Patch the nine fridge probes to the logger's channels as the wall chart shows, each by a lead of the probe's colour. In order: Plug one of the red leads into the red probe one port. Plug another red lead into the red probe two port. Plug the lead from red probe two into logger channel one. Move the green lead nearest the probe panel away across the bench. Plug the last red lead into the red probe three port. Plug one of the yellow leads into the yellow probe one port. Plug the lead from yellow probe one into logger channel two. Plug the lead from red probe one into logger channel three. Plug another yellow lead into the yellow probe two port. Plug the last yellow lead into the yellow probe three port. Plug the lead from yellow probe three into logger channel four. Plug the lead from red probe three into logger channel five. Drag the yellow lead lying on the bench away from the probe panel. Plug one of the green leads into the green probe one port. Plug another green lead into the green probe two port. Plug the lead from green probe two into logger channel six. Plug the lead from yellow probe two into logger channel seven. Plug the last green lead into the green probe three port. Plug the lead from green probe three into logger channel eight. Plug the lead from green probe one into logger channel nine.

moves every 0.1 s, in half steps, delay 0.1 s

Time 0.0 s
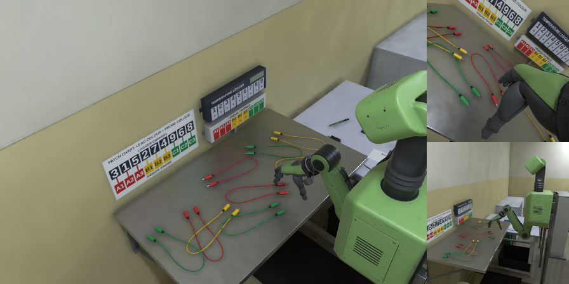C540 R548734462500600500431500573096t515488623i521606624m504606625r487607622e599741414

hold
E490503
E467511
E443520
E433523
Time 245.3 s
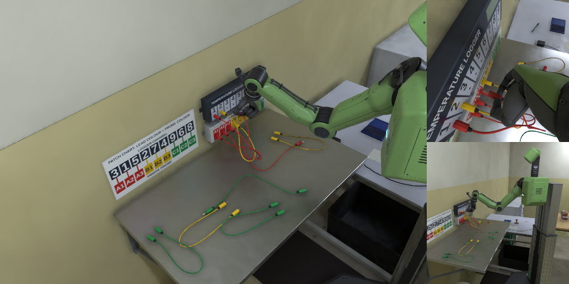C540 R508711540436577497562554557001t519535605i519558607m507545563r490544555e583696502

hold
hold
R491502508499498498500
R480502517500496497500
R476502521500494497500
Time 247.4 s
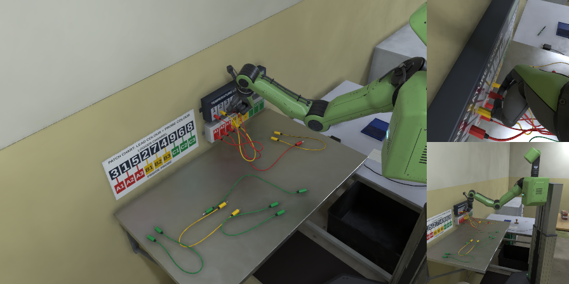C540 R502711547438578494561553559001t518535605i518558607m507545563r490544555e576690505

R486498512t504522487i505479485
R485496513
R483498514
R483498514
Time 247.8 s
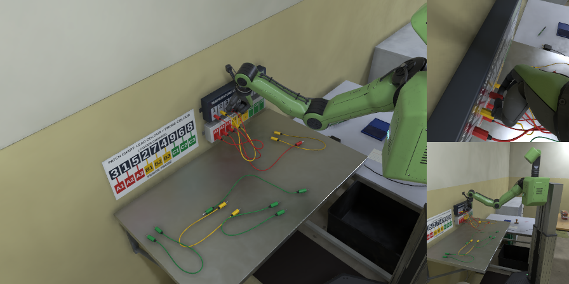C540 R500711547438578494561553559000t517536605i518558607m507545563r490544555e575688505

hold
R488498510501500502500t504522486i505478485
hold
hold
R495500504
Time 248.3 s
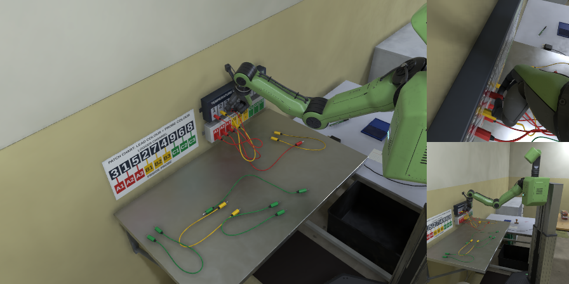C540 R500711548438578494561553559000t517536605i518558607m507545563r490544555e575688505

R501500502
R504500499
R503500497t503517490i504483489
R503500497t500506497i501494497
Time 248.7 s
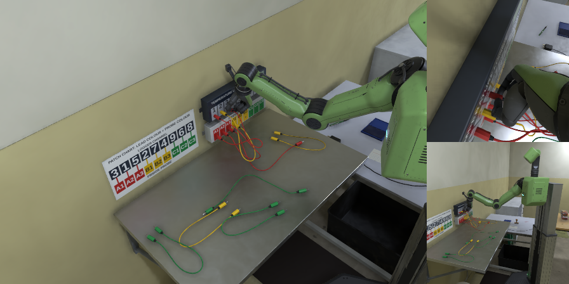C540 R500711548438578494561553559000t518536606i518558608m507545563r490544555e576689505

Rt499499500i500501500
Rt500498500i500502500
Rt500497500i500503500
Rt500496501i500504500
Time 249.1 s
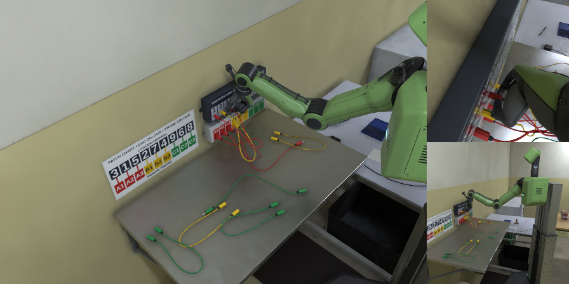C540 R501711548438578494561553559004t518534606i518560608m507545563r490544555e576689505

hold
Rt499499499m500500501r500499501
Rt500500499m500499505r500498505
Ri499501500m500498507
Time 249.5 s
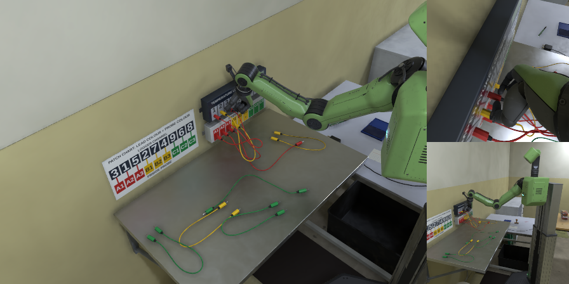C540 R501711548438578494561553559008t517531606i518563608m507545563r490543556e576689505

Rm500499507r500499505
Rm500500506r500499505
Rt500499501r500499505
R502498499500500500500m500501503
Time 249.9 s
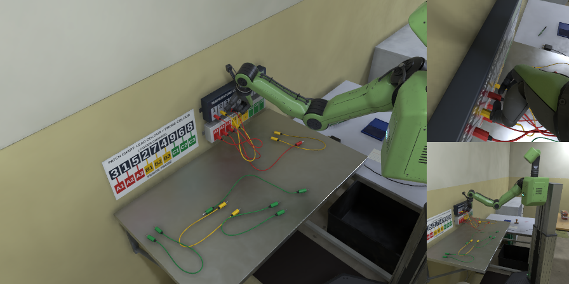C540 R501711547438578494561553559008t517531606i517564608m507543572r490541563e576689505

R512488498502500499500
R523478496503500500500
R530474492507500502500
R536480487508502503500
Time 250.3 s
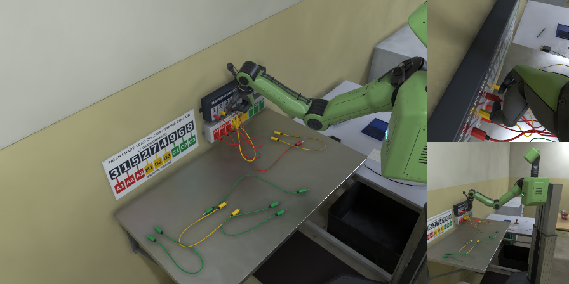C540 R504708547438578496561552560009t517530607i517564608m507544574r490541565e579691505

R554490483511502507500
R572504483515504505500
R590524497514508501500
R598542511513512494500r500499501
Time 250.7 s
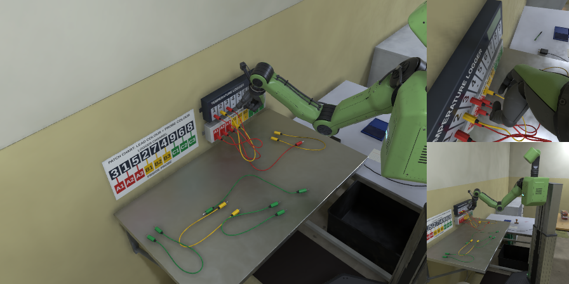C540 R516707544435575504560549563009t517530607i517564608m507544574r490541565e593700506

R601552519511514488500
R600552522511514485500
R603550522511514485500
R605546521514512486500
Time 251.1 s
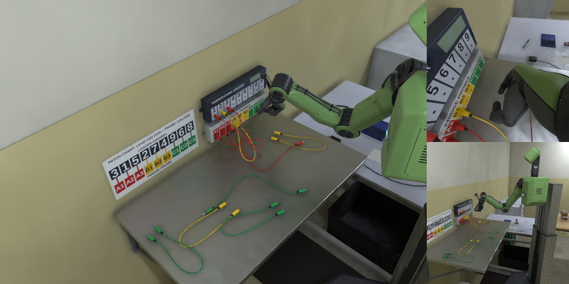C540 R538718549442580517570538561010t517529607i517564608m507544574r490540566e614705509

R608540519513512484500
R609534517514510483500
R612530515516508481500
R613524512516506481500
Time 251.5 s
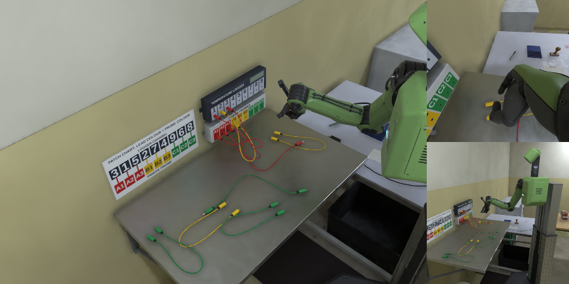C540 R561726553453583530578523558010t517529607i517564608m507544574r490540566e636702514

R607516509516504481500
R599512505514502483500
R577506500511500485500
R554502499507500489500
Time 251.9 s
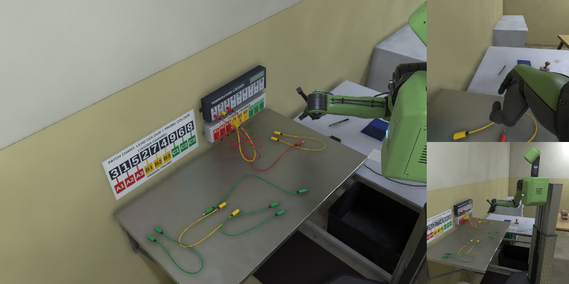C540 R583729555464584540581507558010t517529607i517564608m507544574r490540566e654693518

R527500498503500495500
hold
hold
hold
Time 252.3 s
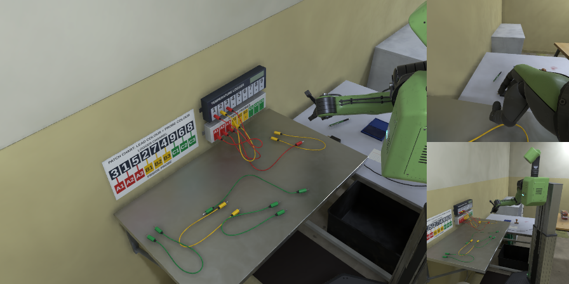C540 R589730555467584542581503559010t517529607i517564608m507544574r490540566e657691519

B500500504
B500500516
B500500534
R497500500 B500500551
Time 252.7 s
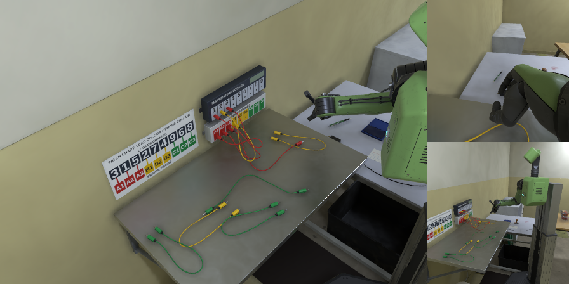C540 R585730554465584541579503561010t517529607i517564608m507544574r490540566e652691520

B500500563
R497498500 B500500568
R499498498500498500500 B500500567
B500500560
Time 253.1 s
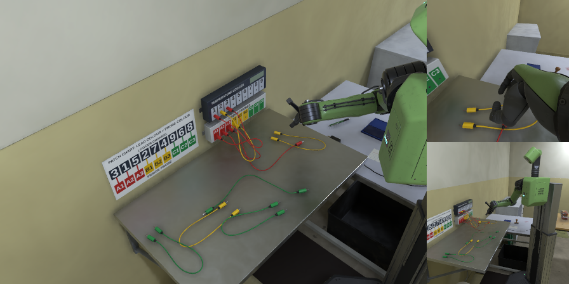C540 R560730543459585534567503574010t517529607i517564608m507544574r490540566e632691522

B500500549
B500500534
R501500502 B500500516
R503500503500502500500
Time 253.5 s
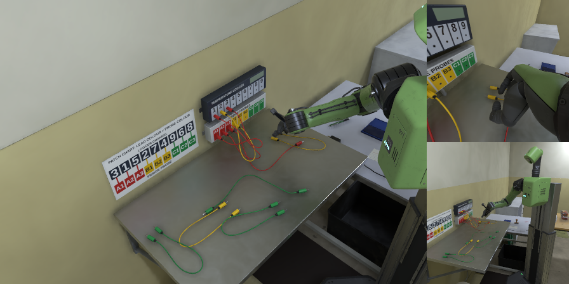C540 R544729533455585528556503583010t517529607i517564608m507544574r490540566e621691522

hold
R502500499500500500500
hold
hold
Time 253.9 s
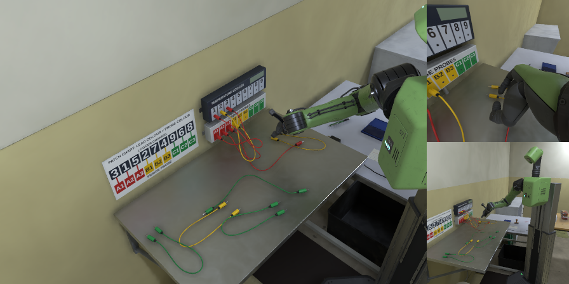C540 R545730533455585528557503582010t517529607i517564608m507544574r490540566e621691522

R514504509503500497500
R534508521509498495500
R554512535513496491500
R564516539515494488500
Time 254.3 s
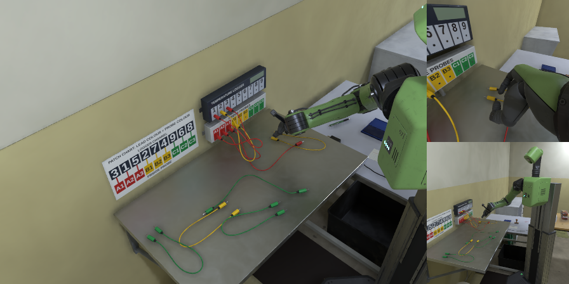C540 R550731536457585531556498583010t517529607i517564608m507544574r490540566e625685526

R550534536506494489500
R525548527499496492500
R504550516494498496500
R496540506493498498500
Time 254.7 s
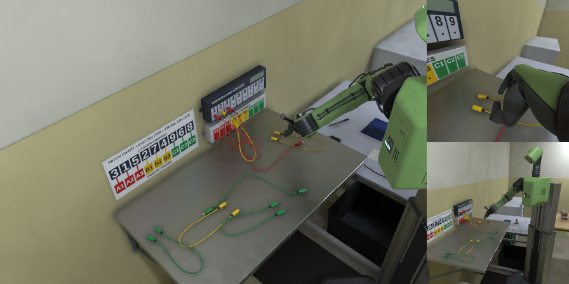C540 R558738544461586533552491585010t517529607i517565608m507544574r490540566e630681528

R496524500
R497508499498500501500
hold
hold
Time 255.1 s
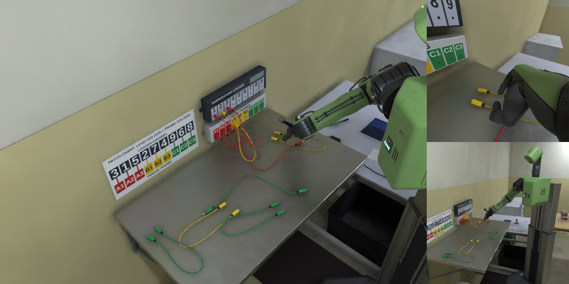C540 R558743544461587530552494585010t517529607i517565608m507544574r490540566e630683527

hold
hold
hold
R499498498
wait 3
R488510509498500501500
R475520518497500499500
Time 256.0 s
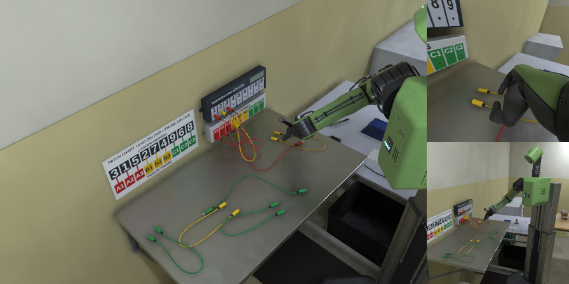C540 R557743544461587530552494585010t517529607i517565608m507544574r490540566e630683526

R461530526496498500500
R453538529494498500500
R464540523493498498500
R481538512493498498500
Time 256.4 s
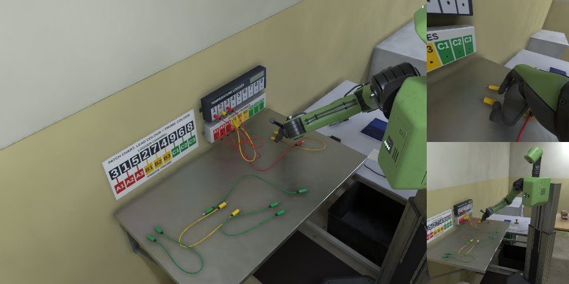C540 R548751550462589525551497586010t517529607i517565608m507544574r490540566e624690522

R493532505494500500500
R501526502496500501500
R500514500
hold
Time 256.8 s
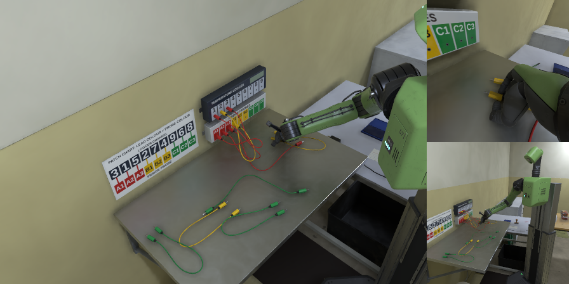C540 R548756550461590522551500586009t518530607i518564608m507544574r490540566e624693520

R500502500500500500500
Rt500504500i501496500
Rt500505500i501495500
Ri501495500
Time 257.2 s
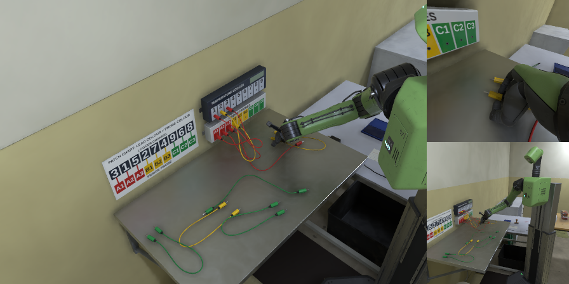C540 R547756550461590522550501586005t518532607i518561608m507544574r490540566e624693520

Ri500495500
Rt500498499i500499499
Rt500502497i501495497m500500498r500501498
Rt500507496i501492496m500500497r500500497
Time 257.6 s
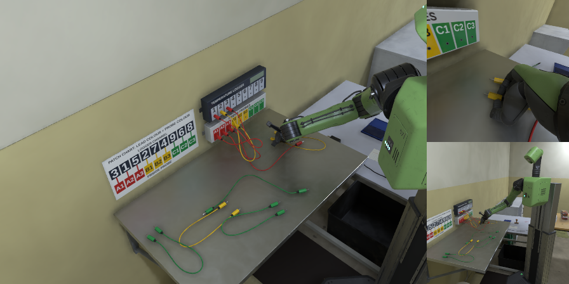C540 R547756550461590522550501586004t518533606i519559607m507544574r490540566e624693520

Ri501493497m500500497
Rt500505499i500496499m500500497r500500497
Rt500504499m500500497r500500497
Rm500500497
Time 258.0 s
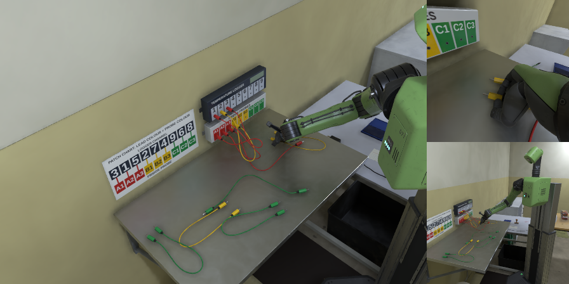C540 R548756550461590522551501586002t518534606i518558607m507544570r490540562e624693520

Rt501505498i501495498m500500497r500501497
Rt501506497i501494497m500500497
R500498500t501509496i502492496m500500497r500501497
R500484500503500501500t501511495i502490495m500500497
R500466500506500500500t501510495i502491495r500501498
